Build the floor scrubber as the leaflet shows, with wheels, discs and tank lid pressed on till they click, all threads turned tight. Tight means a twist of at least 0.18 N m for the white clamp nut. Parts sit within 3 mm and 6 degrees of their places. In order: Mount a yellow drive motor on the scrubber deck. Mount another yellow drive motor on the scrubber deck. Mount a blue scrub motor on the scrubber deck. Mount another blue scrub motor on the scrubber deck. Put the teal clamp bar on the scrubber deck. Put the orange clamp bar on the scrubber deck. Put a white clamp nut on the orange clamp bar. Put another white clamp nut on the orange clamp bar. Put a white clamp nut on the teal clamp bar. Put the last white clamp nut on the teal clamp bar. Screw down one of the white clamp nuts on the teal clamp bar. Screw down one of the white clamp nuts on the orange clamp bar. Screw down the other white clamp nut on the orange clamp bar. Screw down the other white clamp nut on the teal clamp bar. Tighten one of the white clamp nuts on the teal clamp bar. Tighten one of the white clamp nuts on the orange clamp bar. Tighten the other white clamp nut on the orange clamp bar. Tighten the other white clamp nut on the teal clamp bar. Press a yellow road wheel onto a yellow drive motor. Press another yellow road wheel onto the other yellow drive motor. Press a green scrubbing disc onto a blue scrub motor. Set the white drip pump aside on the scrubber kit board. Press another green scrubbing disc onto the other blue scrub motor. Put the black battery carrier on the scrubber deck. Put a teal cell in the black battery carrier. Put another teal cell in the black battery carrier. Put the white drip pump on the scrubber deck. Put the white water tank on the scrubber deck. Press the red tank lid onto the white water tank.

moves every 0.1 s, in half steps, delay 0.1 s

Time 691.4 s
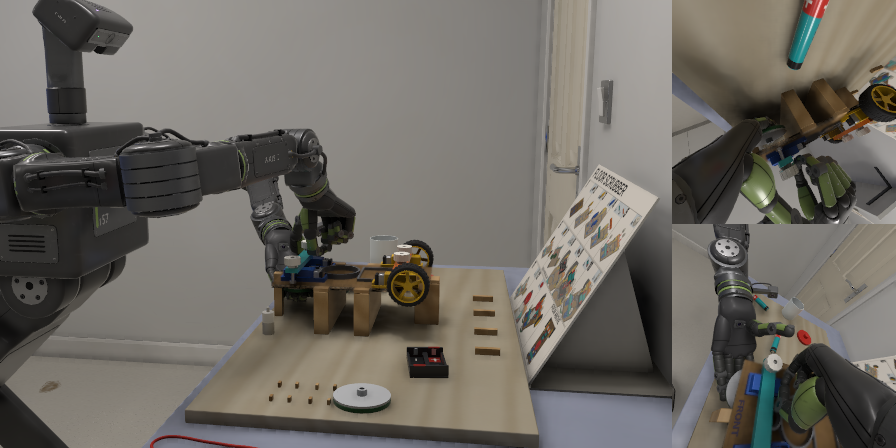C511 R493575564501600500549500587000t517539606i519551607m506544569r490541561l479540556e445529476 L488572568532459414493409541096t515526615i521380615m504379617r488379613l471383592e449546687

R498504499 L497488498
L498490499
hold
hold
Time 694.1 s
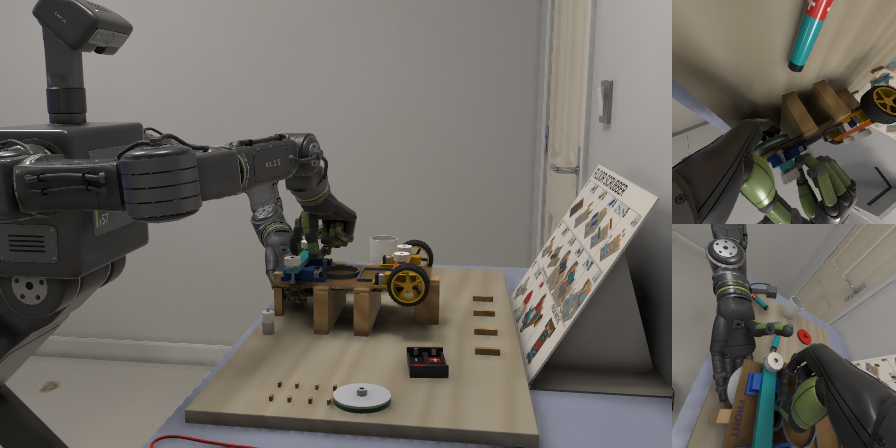C511 R494576564500600500549499587000t518541605i520550606m507545563r490543556l478542551e445531475 L488574568532459415493409541096t515526615i520385618m504386619r487383614l472383592e449548686

L497490498
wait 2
Lm500499500
R498498499 L498498499
hold
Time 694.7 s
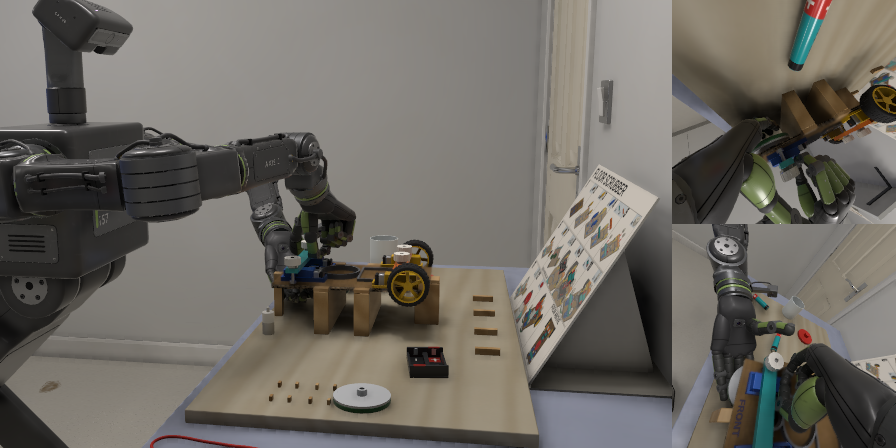C511 R493576564500600500549500587000t517540606i520550607m507545563r490543556l478542551e445530475 L488573568532459414493409541096t515526615i521381616m504380617r487379613l472383592e449547686

Rt501508495
hold
Rt501507495i501494495
Rt501506495i501495496l500500499
R497500498t501501498i501499499m500501498r500501498l500501498
R496502500502500501500t500499500i500501501m500500501r500501500l501500500
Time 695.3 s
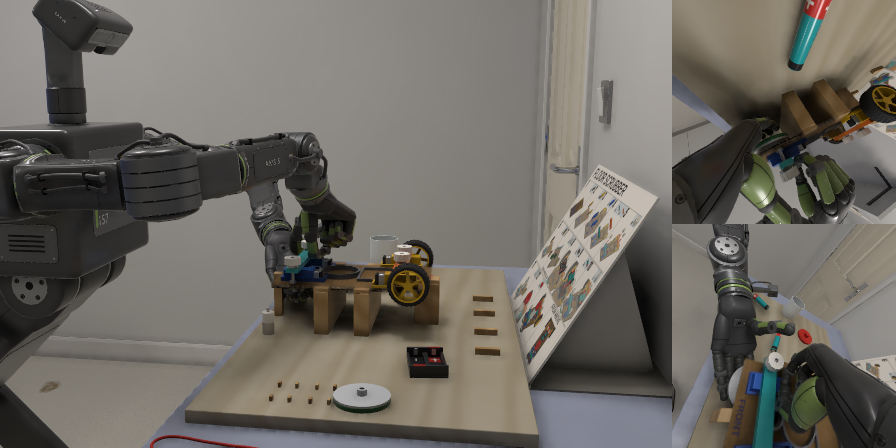C511 R493576564500600500549500587000t517540605i522550606m507545562r490543556l478542551e445530476 L488573568532459414493409541096t515526615i521381616m504379617r487379613l472383592e449547687

Rt500499500m500499503r500499502l501499502
Rt500501500i499500501m500498505r500498504l501498503
Rt501506497i500497498l501499503
Rt502509496i501493496m500500501r500500501l500500501
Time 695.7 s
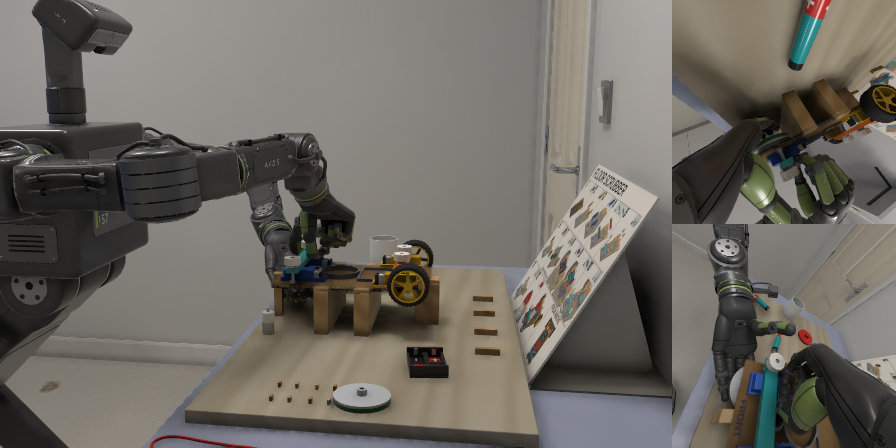C511 R493576564500600501549499587000t517539605i520550606m507544566r490542558l478541553e445531475 L488573568532459415493409541096t515526615i521381616m504379617r487379613l472383592e449547687

Rt501509496m500501498r500501499l500500499 Lt500499501i500503502m500503502r500503502l500502502
R498496496r500501498l500501498 L489498519t500489507i500513508m500513508r500513508l500510508
R498492496m500501498r500501498 L479498548t500488507l500511509
R497488501m500500498 L477498560498500499500i500507504m500506503r500506503l500508506
